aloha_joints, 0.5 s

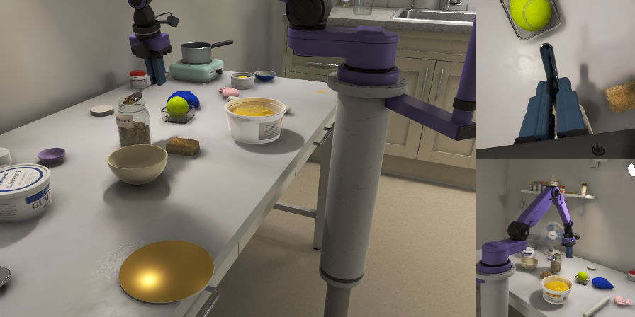R joints 36 8 44 95 -17 43 -71, 377 -394 155, -15 -13 -98, -64 76 0, 10. Camera 573 744 462, -32 -84 -43, -94 35 0
[0.628, 0.135, 0.762, 1.666, -0.291, 0.756, -1.247, 0.11]

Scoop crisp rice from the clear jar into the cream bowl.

[0.799, 0.126, 0.792, 1.692, 0.263, 0.686, -1.830, 0.00]
